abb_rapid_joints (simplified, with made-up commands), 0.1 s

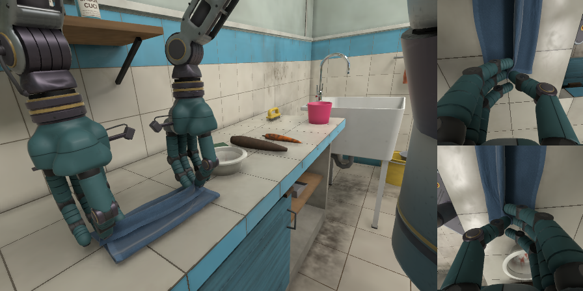R joints -63 86 -5 68 -2 43 24, 378 530 57, -3 3 -100, 76 65 -1, 1, tips 0 -13 231, 37 -3 231, 0 17 236, -37 -3 230. L joints 77 34 5 110 -20 21 -15, 201 734 57, 0 -6 -100, -76 -65 4, 1, tips 0 10 230, 37 -5 231, 0 -19 236, -37 -3 231. Torso joints 223. Camera -220 506 343, 95 -8 -31, -11 -99 -8
T_ROB_R: MoveAbsJ [-63.2,86.4,-5.5,68.1,-2.1,42.6,23.7], v10, fine, tool0;
T_ROB_R: g_MoveTo 1.5;
T_ROB_R: Set_thumb [0.0,-12.6,231.0];
T_ROB_R: Set_index [36.8,-3.0,230.9];
T_ROB_R: Set_middle [0.0,17.2,236.4];
T_ROB_R: Set_ring [-36.8,-2.9,230.5];
T_ROB_L: MoveAbsJ [77.4,33.8,4.6,110.2,-19.9,20.8,-15.4], v10, fine, tool0;
T_ROB_L: g_MoveTo 1.1;
T_ROB_L: Set_thumb [0.0,10.0,229.6];
T_ROB_L: Set_index [36.8,-4.6,231.4];
T_ROB_L: Set_middle [0.0,-19.4,236.1];
T_ROB_L: Set_ring [-36.8,-2.9,230.8];
Set_torso [222.5];

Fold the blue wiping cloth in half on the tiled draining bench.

T_ROB_R: MoveAbsJ [-62.7,87.7,-5.6,66.9,-2.3,41.9,23.4], v100, fine, tool0;
T_ROB_R: g_MoveTo 0.0;
T_ROB_R: Set_thumb [0.0,4.4,222.5];
T_ROB_R: Set_index [36.9,-4.4,230.2];
T_ROB_R: Set_middle [0.0,0.4,229.8];
T_ROB_R: Set_ring [-36.9,-3.2,229.8];
T_ROB_L: MoveAbsJ [76.5,35.3,4.1,109.2,-20.1,20.0,-15.0], v100, fine, tool0;
T_ROB_L: g_MoveTo 0.0;
T_ROB_L: Set_thumb [0.0,-3.2,223.2];
T_ROB_L: Set_index [36.9,-3.4,231.0];
T_ROB_L: Set_middle [0.0,-2.6,230.1];
T_ROB_L: Set_ring [-36.9,-3.2,230.9];
